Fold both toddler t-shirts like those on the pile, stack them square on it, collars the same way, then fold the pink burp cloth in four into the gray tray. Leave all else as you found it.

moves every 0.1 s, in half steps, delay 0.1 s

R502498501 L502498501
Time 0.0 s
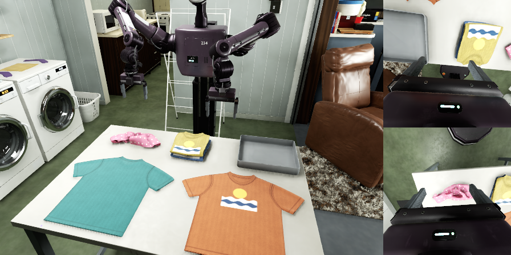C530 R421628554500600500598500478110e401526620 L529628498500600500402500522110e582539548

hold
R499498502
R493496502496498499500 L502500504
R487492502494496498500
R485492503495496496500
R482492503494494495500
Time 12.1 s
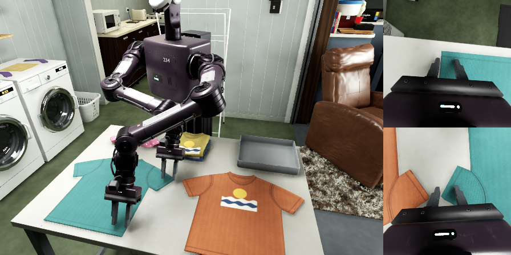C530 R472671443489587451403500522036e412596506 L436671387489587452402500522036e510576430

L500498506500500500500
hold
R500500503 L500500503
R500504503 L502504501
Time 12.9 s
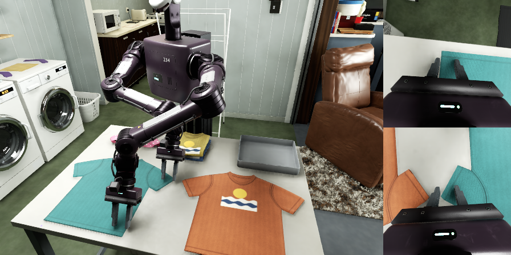C530 R471672443489587451402500522036e412596507 L436673387489587451402500522036e510577430

R500504503 L500504503
R500504503 L500506503
L500506503
R497502503 L500508503
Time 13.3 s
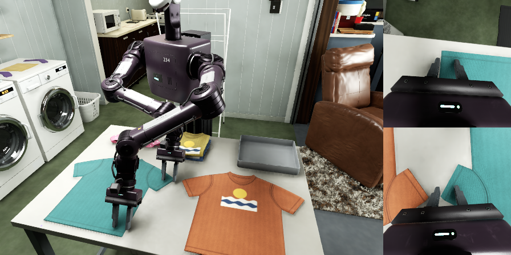C530 R472673443489587451403501522036e412597507 L436674387489586451402500522036e510578430

hold
R499502502
hold
R499504502
L500506503
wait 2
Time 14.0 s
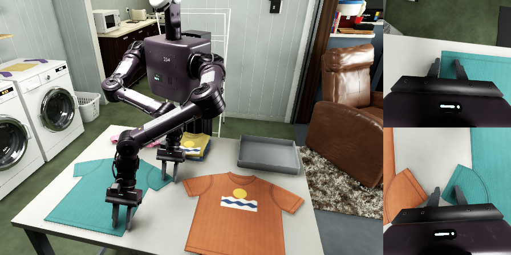C530 R471674443489586451402500522036e412597507 L436674387489586451402499522035e509578431

R499504502500500500495 L500506503501500498494
hold
hold
R499502502
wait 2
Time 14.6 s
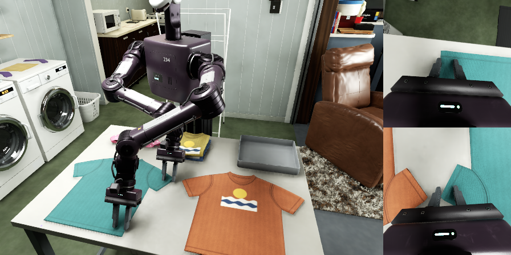C530 R471674443489586451403500522031e412597507 L435674388488586451402499522029e509578431

R502504501500500500493 L503508503500500497495
hold
hold
hold
R502504501501498498495 L506506502501500498495
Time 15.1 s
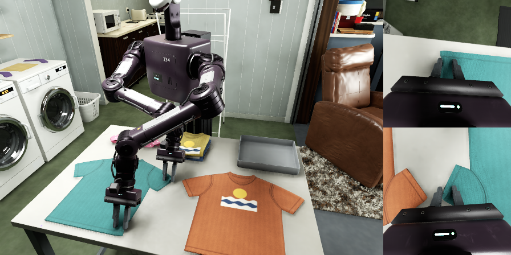C530 R471674443488586451403499522024e413597507 L435674388489586451402500522025e509578431

hold
L504508501
hold
R500504503498500499495 L506508502500500497494
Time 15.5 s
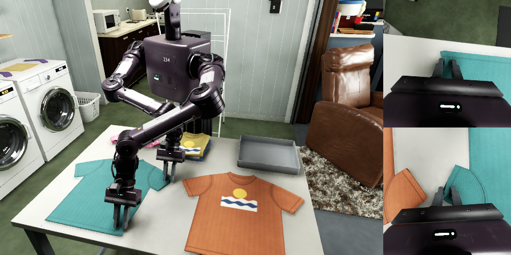C530 R471674443489586451402499522015e413597507 L435674387488586451402499522015e509578431

hold
R503504503501500498500
L506506502
R503504503501500498495 L506506502501500498496
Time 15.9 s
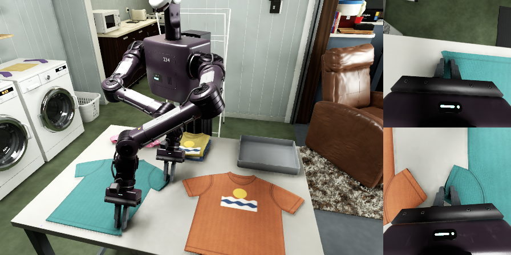C530 R471674443489586451402500522015e412597507 L435674388488586451402499522014e509578431

hold
hold
hold
R502504504500500500497 L506508502500500497496
hold
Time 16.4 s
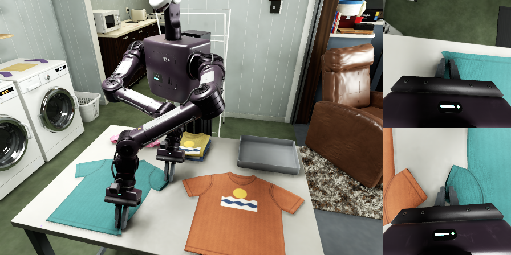C530 R471674443489587451403500522005e413597507 L435674387488586451402499522005e510578430

hold
L506506502
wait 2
R500506503
hold
R500504503
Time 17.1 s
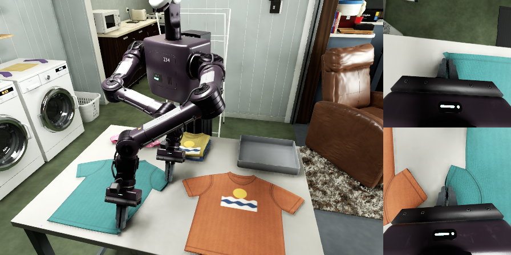C530 R471674443488586451403500522005e413597507 L436674387488586451402499522005e510578431

L503508503
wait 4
R500506503
hold
L503506503
R500504503
hold
hold
L503508503
hold
R500506503 L503506503
hold
hold
R500504503
L503508503
hold
hold
L503506503
R500506503
hold
hold
R500504503
L503508503
hold
hold
R500506503 L503506503
hold
hold
R500504503
L503508503
hold
L503506503
R500506503
hold
hold
R500504503
L503508503
hold
hold
R500506503 L503506503
hold
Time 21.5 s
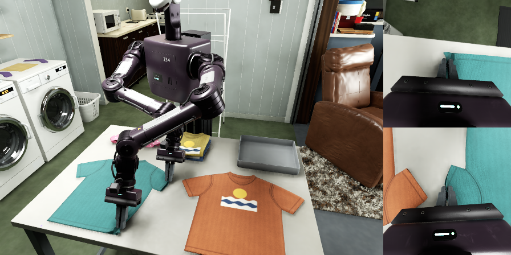C530 R471674443488586451403500522005e413597507 L435674387489586451402500522005e509578431

hold
R500504503
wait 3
R497498503500500497500
R496490505 L503502503501500496500
R490480505500500494495 L500498503500500494500
R488472505 L497496503500500494500
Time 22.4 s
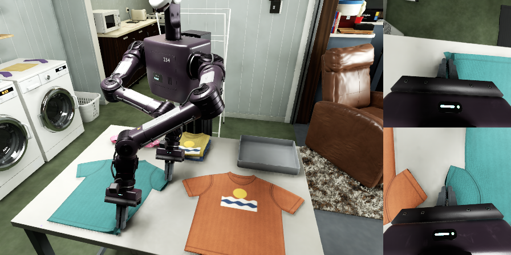C530 R470671443491587451403502522004e410596507 L435674387491587451402502522005e508578431

R483468507498500496500 L496492505500500494500
R482466508498498493500 L495488506498500493500
R478462507498498493500 L493484505498500493500
R474462509498500493500 L490484505498500493500
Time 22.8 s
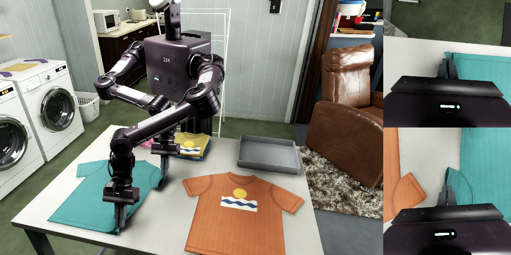C530 R466664444495586450403506521002e402594509 L434672388494587450403506522005e505578431

R468462509498500493500 L490486505498500493500
R464462511498500493500 L489486506498500493500
R460464513499500492500 L489486506497498492500
R457466513498500490500 L489486506498498490500
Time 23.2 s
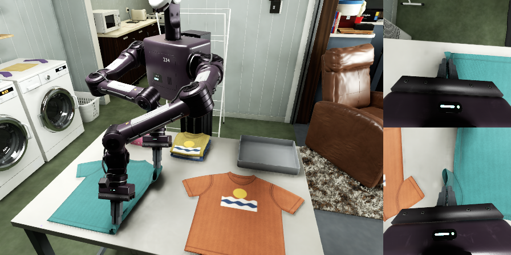C530 R458656446500586449403512521002e392591514 L432669388499586449403512521005e499577432

R451472513498500490500 L486488507498500490500
R447476515498500490500 L485490505498500490500
R446482517498500490500 L485492505498500490500
R446488517498500490500 L485492505498500490500
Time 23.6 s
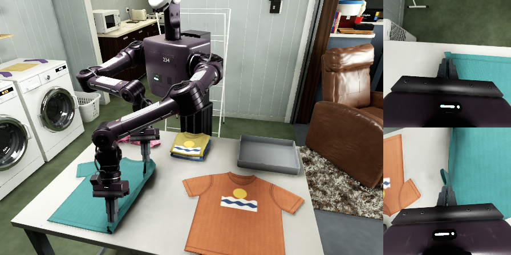C530 R445651449507585448404521521002e379590523 L428667389507585448404520521004e492577435

R444496515498500490500 L486494507498500490500
R444502515498500490500 L485498508498500490500
R446510517497500492500 L485500508497500492500
R449514516497500492500 L485500505497500492500
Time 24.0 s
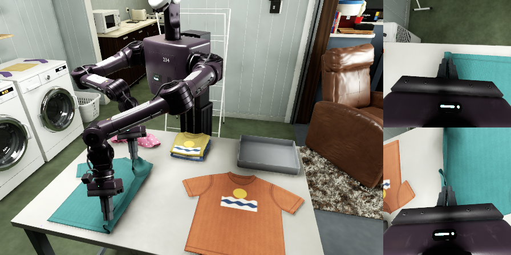C530 R434652452512584446406527521002e369592536 L425667390512584447406526521004e484578438

R451520513498500490500 L488502505498500490500
R454524513498500490500 L489506506498500490500
R458530511498500490500 L489506506497500492500
R464532511497500492500 L490506505498500493500
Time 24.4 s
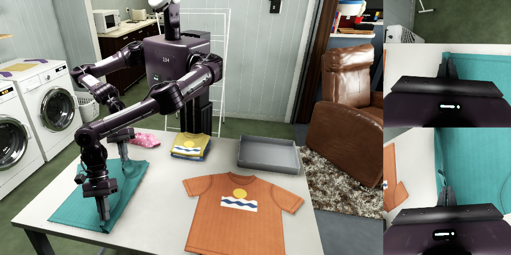C530 R424657454518582445408534520002e363595549 L422668391518582445408533520004e476580443

R468534509498500493500 L493508505498500493500
R474534509498500493500 L495508503498500493500
R478532507498500493500 L495506503498500493500
R482530506498500493500 L497506503500500494500
